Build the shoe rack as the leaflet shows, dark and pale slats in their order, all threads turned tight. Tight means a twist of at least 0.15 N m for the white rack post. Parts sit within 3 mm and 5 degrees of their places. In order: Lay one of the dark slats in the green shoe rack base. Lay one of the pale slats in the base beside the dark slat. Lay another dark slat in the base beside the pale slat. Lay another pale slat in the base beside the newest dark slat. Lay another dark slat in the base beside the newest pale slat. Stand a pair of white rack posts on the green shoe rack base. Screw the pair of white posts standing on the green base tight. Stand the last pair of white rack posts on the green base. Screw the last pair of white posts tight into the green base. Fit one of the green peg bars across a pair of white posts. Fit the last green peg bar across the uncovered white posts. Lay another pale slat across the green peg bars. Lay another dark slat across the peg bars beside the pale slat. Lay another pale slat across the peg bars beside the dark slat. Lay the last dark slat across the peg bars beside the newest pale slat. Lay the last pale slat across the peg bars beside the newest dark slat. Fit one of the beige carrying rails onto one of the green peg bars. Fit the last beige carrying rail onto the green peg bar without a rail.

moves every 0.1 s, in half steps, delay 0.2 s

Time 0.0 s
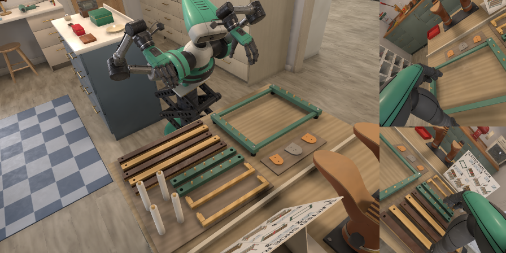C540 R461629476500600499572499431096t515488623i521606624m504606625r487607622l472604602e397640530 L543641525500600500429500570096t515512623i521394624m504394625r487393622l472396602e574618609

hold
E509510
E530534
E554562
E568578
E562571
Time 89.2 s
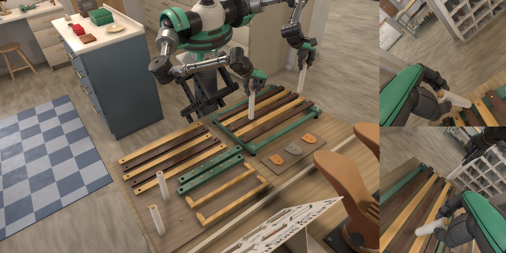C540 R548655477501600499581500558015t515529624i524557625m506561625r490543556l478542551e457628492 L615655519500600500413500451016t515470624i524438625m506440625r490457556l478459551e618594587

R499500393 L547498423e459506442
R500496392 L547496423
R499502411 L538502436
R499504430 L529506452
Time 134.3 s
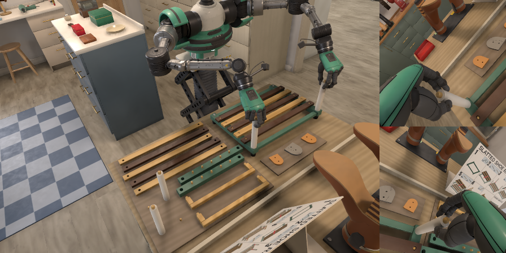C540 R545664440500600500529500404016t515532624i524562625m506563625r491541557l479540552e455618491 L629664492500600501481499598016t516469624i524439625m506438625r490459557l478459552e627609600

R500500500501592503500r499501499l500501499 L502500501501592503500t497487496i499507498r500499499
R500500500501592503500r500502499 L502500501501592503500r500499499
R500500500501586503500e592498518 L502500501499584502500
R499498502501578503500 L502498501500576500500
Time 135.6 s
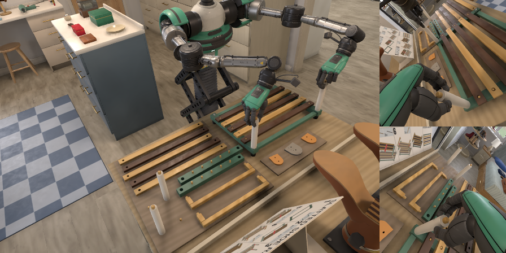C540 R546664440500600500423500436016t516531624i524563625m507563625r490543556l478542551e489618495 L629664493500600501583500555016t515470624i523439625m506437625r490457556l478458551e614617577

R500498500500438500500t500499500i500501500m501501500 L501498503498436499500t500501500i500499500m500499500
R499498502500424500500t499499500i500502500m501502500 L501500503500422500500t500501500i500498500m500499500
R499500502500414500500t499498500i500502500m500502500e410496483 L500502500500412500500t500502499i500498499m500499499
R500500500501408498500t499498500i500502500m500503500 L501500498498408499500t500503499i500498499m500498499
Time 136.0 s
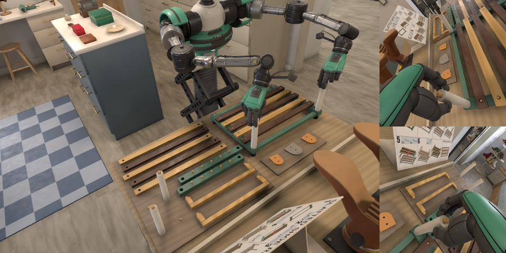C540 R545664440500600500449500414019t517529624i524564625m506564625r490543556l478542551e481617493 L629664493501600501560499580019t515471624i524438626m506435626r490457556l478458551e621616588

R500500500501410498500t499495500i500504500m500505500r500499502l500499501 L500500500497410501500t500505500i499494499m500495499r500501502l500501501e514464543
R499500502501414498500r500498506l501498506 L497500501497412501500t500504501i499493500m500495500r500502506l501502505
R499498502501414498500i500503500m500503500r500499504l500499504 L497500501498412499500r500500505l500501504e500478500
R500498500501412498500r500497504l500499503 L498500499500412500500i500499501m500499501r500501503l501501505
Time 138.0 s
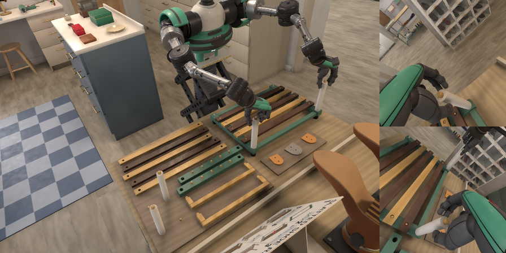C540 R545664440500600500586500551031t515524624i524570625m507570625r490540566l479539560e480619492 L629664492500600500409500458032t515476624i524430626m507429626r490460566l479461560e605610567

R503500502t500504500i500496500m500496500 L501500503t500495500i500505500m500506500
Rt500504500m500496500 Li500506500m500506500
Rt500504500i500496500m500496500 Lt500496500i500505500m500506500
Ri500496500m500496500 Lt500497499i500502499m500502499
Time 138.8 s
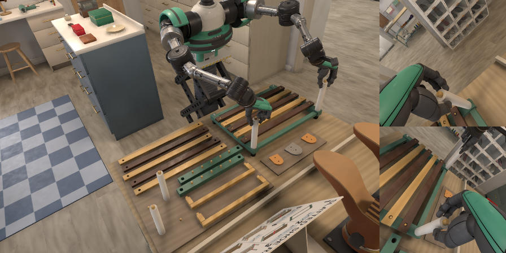C540 R546664440500600500588500547021t515526624i524563625m506562625r490540566l479539560e478619492 L629665492500600500407500463017t515470624i523438625m506438624r490460565l478461559e606610568

R501498503500584500500t503530488i498487495m499487493r500500497 L503498502499586502500t502475490i498511496r500500497
R503498502500594500500t504529488i498487495m500486493r500500497l501501497 L503498502499594502500i499512496m500511495r500500497l500500498
R503498502499594497500t504528489m500485494r500500497 L502500501499596502500t501477492m500510496r500500497l500500498e546496579
R503498502499592497500t504527490i498488496m500486495r500500497l501501498 L502500501499594502500t500478492i498511496l500500498
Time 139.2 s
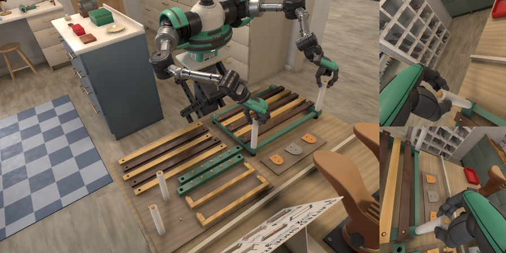C540 R545664440499600500600501492015t515531623i523562624m506562624r490540563l479539557e459621491 L629664492500600500402500518016t516469623i523438625m506439624r490460561l479460555e616607579

R503500502500592500500t504526490i498489496m499487494r500500497l500500498 L502500501499594502500t500479493i498509497m500509497r500499498l500499498
R503500502500594500500t503522492i498491497m499489495l500500498 L502500501499594502500t500482494i498508498m500508497r500499498l500499498
R502500501500594500500t503519493i499492497m499491496r500501497l500500498e528486494 L502500501499592502500t500483495e516510544
R503500499499590502500t503517495i499492498m500490496l500501498 L499500502499590502500t500484495i499508498m499507497r499499499l500499499
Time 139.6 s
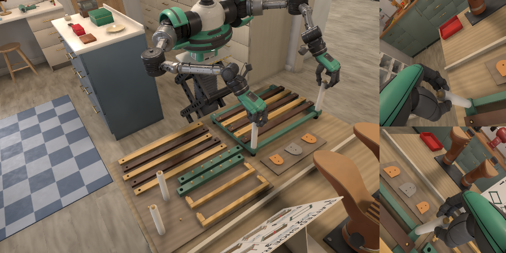C540 R545664440500600500572500430016t514531623i523562624m506562625r490540560l479540554e450618492 L629664492500600501436499577016t516469624i524438625m506438625r490459558l479459553e625607595

R501500498499588502500t503516495m500490496 L499500502499588502500t500485496i499507498
R500500500499588502500i499493498r499501499 L500500500499588502500t500487496r500498499
R500500500501590503500m499491496l500501499e578494502 L500500500499590502500t500487496
R500498500501594503500r499501499 L499500502499592502500m501506498
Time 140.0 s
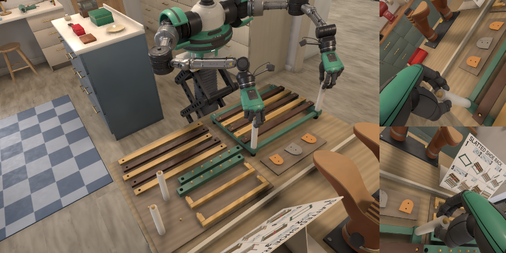C540 R546664440501600500513499401016t514531624i523562625m506562625r490541557l479541552e458616491 L629664492500600501497499600016t515469624i524438625m505438625r490458557l478458551e627610601

R500498500501592503500t503518494i498493497r500501499 L499498502499592502500
R499498502501584503500 L499498502500584500500m500507498
R499498502499578502500t504519494i499492498m500490496r500501499 L499498502500576500500
R498498503499560502500t504521493i499491497 L498496503500560500500
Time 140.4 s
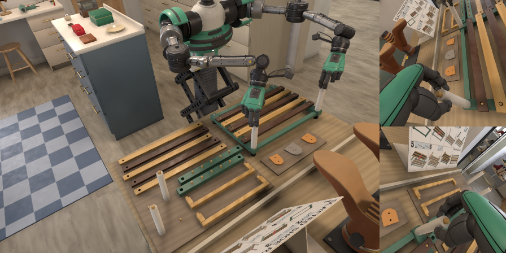C540 R546664440501600500449500414016t514531624i523562624m506562624r490542556l478542551e475616491 L629664492500600500560500580016t516469624i524438625m506437625r490457556l478458551e624617592

R498498503502532501500m500489496 L498496503501532498500t496487496
hold
Rt504517495i499493498m500490496
Rt504519494i499492498 Lt495488496i499504498m501506497
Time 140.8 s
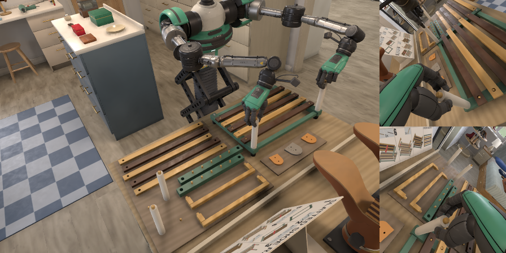C540 R546664440501600500423500436016t514531624i523561624m506562625r490543556l478542551e488617495 L629664493500600500584500555015t517469624i524439625m505438625r490457556l478458551e615617577

Rt504518494 L499498502500500500500
Rt504517495m499491496
R498496503t504516495i498493497 Lt495486495i499506498m500508497
Rt504515495 Lt496484494m500509496
Rt503514496m500493497 Lt496483494i499506498m500510496
Rt503515496m500492497
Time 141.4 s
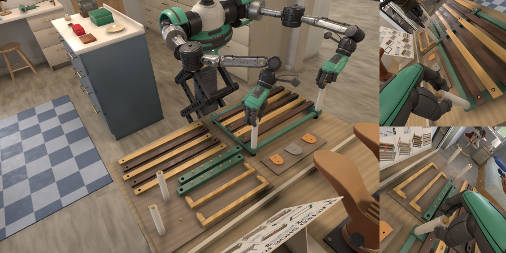C540 R546664440500600500423500436016t515531624i524562625m506562625r490543556l478542551e489617495 L629664493500600500583500555016t516469624i523439624m506437625r490457556l478458551e614617577

Rt503517494i498491497m500491496
Rt502514496i499493498m500493497 Lt496486496i499505499m499508497
Rt501505499i499497499m500497499 Lt498495499i500502500m500503499
Rt500499500i500501500m500501500 Lt500501500i500499500m500499500
Rt500499500i500501500m500501500
Rt500499500i500502500m500502500 Lt500501500i500498500m500498500
Rt500498500i500502500m500502500 L500498500t500502500i500498500m500498500
Rt500495500i500505500m500506500r500500501l500500501 Lt499505500i500495500m500494500r500500501l500500501
Rt500490500i500510500m500510500r500499504l500498504 Lt499510500i500489501m500491500r500500503l501502503
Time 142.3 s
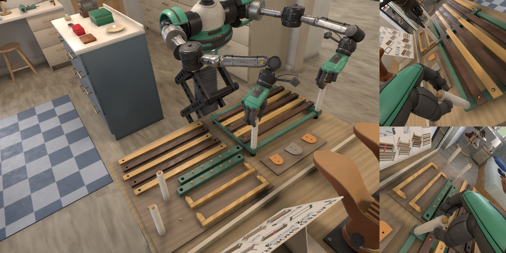C540 R545664440500600500423500437020t515529624i524565625m506564625r490543556l478542551e489617495 L629664493500600500583500555020t517471624i524438625m506435625r490457556l478458551e614617577

Ri500508500l500499503 Lm500492500r500501503l500501503
Rm500505500r500498506l501498505 Li500493500r500502506l500502505
Rr500500504l500500503 Lt499502500i500497500r500501504l500501504
Rr500500503l500500503 Lr499500504l500500503
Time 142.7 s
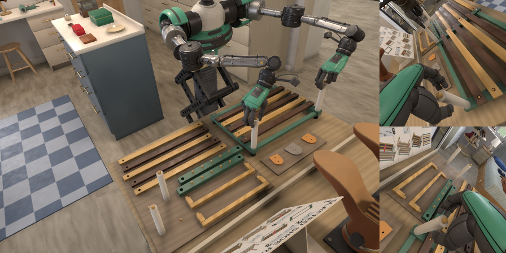C540 R545664440500600500423500437038t515520624i524573625m506573625r490542559l478540554e489617495 L629664493500600500584500555037t516479624i524428625m507426625r490458559l479460554e614617577

R500498500498498499500i500501500r500500502l500500502 L499498502502496501500r500500502l501500502
R499500502495480497500r500500502e466494487 L503500499507468507500r500500502
R498500503491458492500m501501500r500500502l501500501 L506502499516436516500e528500538
R497500505490448486500l501500501 L506502499519422525500r500501501l500500501
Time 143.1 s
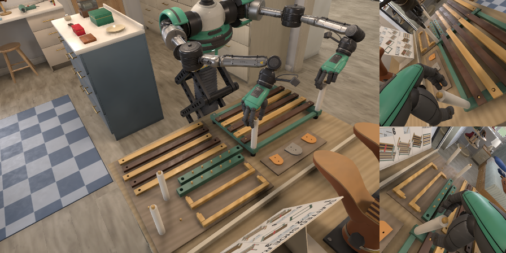C540 R545664440500600500423500436041t515519624i524575625m506575625r490541563l478540557e488617495 L629664493500600501583500556042t515481624i524425625m507425625r490459564l478460558e614617577

R495500504489448481500r500499501 L506500499518420531500r500501501
R493504503488450475500r500499501l500499501 L507506500515424539500r500501501
R493504500489452469500 L509508501512426547500
R493504500490456465500 L509510504507430555500e522520553
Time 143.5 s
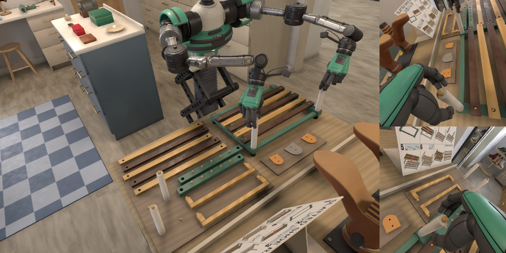C540 R545664440511599493449500414042t515518624i524575625m507576625r490541565l479540559e471617491 L629664493480598509544500590042t515481624i524425625m507425625r490460565l479461559e620618585

R493504500491462460500 L508510506500434558500
R493506500494466455500 L506510509492436559500
R491506499496468452500 L505512511484438559500
R492506497499470451500 L504512512477436557500
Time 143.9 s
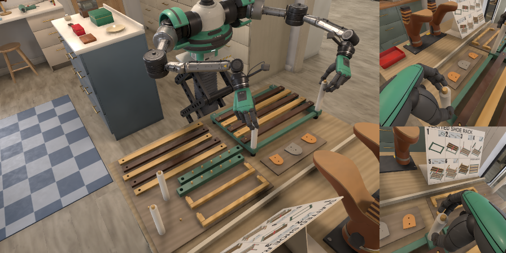C540 R545665440537592492480499402042t515518624i524575625m507576625r490540566l478539560e449621492 L630666492442581495492500600042t515481624i524425625m507425625r490460566l479461559e625622596

R493508496501472448500 L499514512473434552500
R492510494504474447500e451510523 L495514511468430544500
R492510494507478450500e467506517 L492510509468430534500
R494508494507484461500e484502509 L493506507476446522500
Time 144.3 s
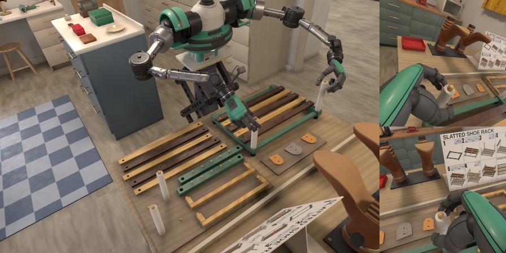C540 R545666440568573502503500400042t515518624i524575625m507576625r490540566l478539560e433625498 L630667493426548453447500585042t515481624i524425625m507425625r490460566l479461559e628632616

R496506495504490476500 L495504504485466512500
R498502496504494483500 L497504501489476505500
R501504498504494486500 L496504499491480503500
R504504501504492486500 L494502501491480503500e491520503
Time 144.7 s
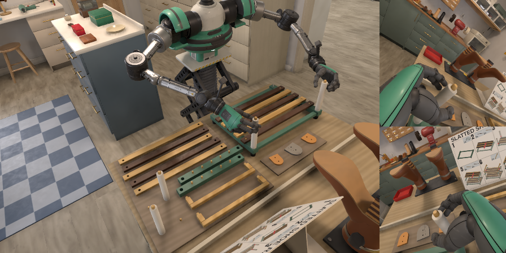C540 R544667440585551514517500401042t515518624i524575625m507576625r490540566l478539560e429625501 L630668494445524420418500557042t515481624i524425625m507425625r490460566l479461559e625640628

R499502494502494487500 L494500501491480503500
R494500491502496487500 L496500499491480503500
R493506496505492482500 L493504500489470505500
R498510496511484469500 L488504499482446505500
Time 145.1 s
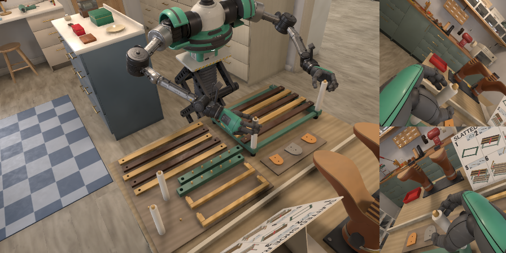C540 R545667440589541520522500402042t515518624i524575625m507576625r490540566l478539560e432618498 L630668494458517411410501543042t515481624i524425625m507425625r490460566l479461559e623645629

R499510494515476460500e544526484 L484504499477424502500
R499512494518474455500 L482504498481414499500
R499514497517478461500 L483502496488426499500
R500504500510488478500 L489500498496458499500
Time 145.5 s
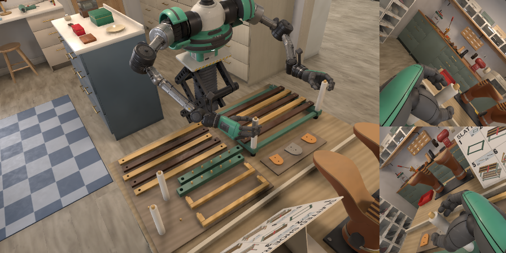C540 R544667439593520532533500405042t515518624i524575625m507576625r490540566l478539560e439617495 L629668494493505400400501507042t515481624i524425625m507424625r490460566l479461559e617655625

R501500503503496492500 L496498499
hold
R501498503
hold
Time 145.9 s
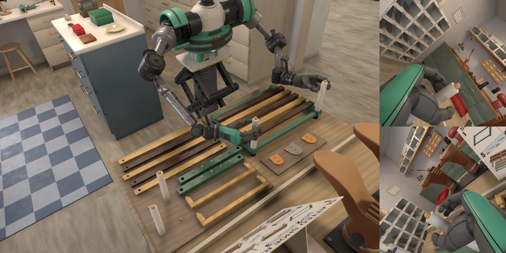C540 R544668439590500543543500410042t515518624i524575625m507576625r490540566l478539560e446624493 L629669493528501404404500472042t515481624i524425625m507424625r490460566l479461559e608665614

hold
R499500497 L498498499
L498498499
R500500500
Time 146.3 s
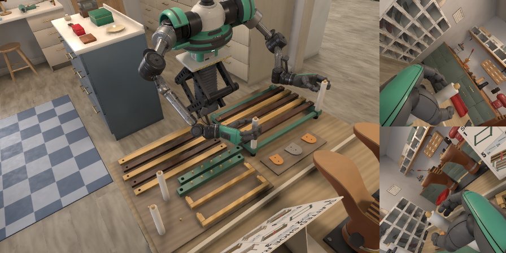C540 R544668439591500542542500409042t515518624i524575625m507576625r490540566l478539560e446624493 L628669493528500404404500472042t515481624i524425625m507424625r490460566l479461559e608665613

hold
hold
L501500491
L504500483
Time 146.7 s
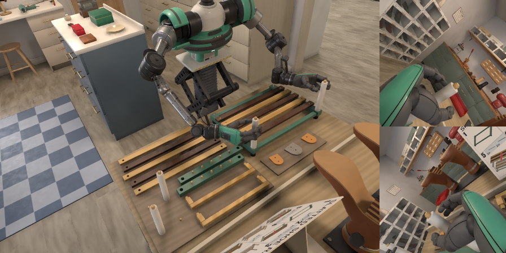C540 R544668439591500542542500409042t515518624i524575625m507576625r490540566l478539560e446624493 L628668493528500404404500472042t515481624i524425625m507424625r490460566l479461559e608665613

L505500482
L504500483
L503498488
L502498494
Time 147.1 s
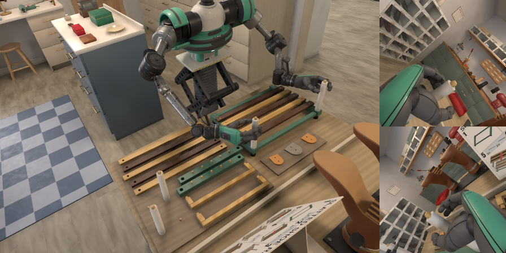C540 R544668439591500542542500409042t515518624i524575625m507576625r490540566l478539560e446624493 L629669490528500404404500472042t515481624i524425625m507424625r490460566l479461559e607666611

L501500498
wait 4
L501498503
hold
hold
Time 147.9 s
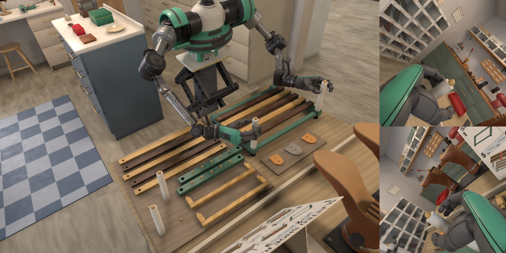C540 R544668439591500542542500409042t515518624i524575625m507576625r490540566l478539560e446624493 L629669489528500404404500472042t515481624i524425625m507424625r490460566l479461559e607666609

hold
Lt502486500i498507501m497509501
Lt503477498i498516497m497515495
Lt505466489i499516496m499515494
Lt506466484i499515495m501515493
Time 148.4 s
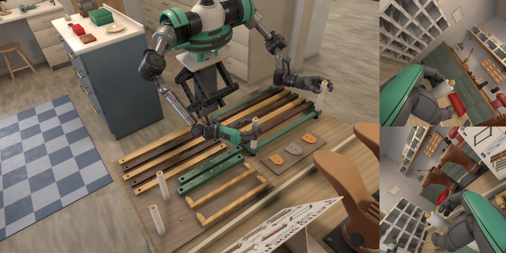C540 R544668439591500542542500409042t515518624i524575625m507576625r490540566l478539560e446624493 L629669489528500404404500472037t515478624i523426626m506426626r490460566l479461559e607666609

Lt505470483i499515494m501513493
Lt505471478i499514494m500513492
Lt505470476i499514494m500513492
L501498503497500501500i498514493
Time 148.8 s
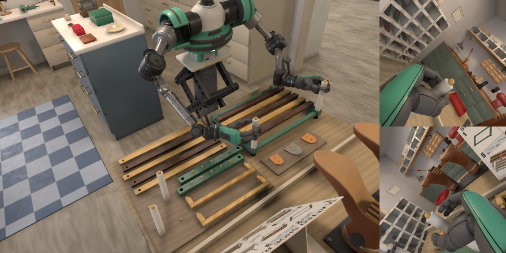C540 R544668439591500542542500409042t515518624i524575625m507576625r490540566l478539560e446624493 L629669488528501404404500472000t519453619i522441622m505443620r490460565l479461559e607666609

Lm502511493
Lm502510493
hold
hold
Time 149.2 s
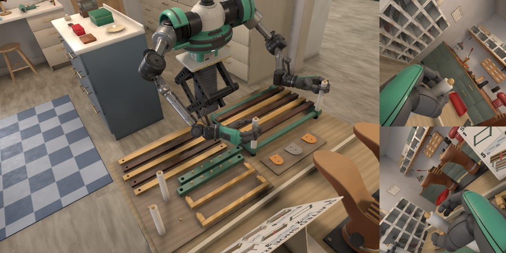C540 R544669439591500542542500409042t515518624i524575625m507576625r490540566l478539560e446624493 L629669488527501404404501473000t519453618i522442621m504445619r490459564l479461559e607666609

L501498506494514501500
L501498506494530501500
L502498508496536502500
L502498508496534502500
